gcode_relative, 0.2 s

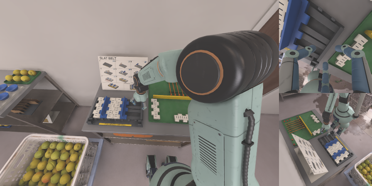R 400 222 907, 0 3 -100, 3 -100 -3, 60, tips 0 -38 147, 33 19 146, -33 19 147. Base. Head 2 53. Camera 48 213 1498, 61 2 -79, 4 -100 0

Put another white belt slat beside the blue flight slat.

G91 G1 X0.3 Y-52.8 Z-0.1 A-0.5 B-0.1 C-0.9 S59.9
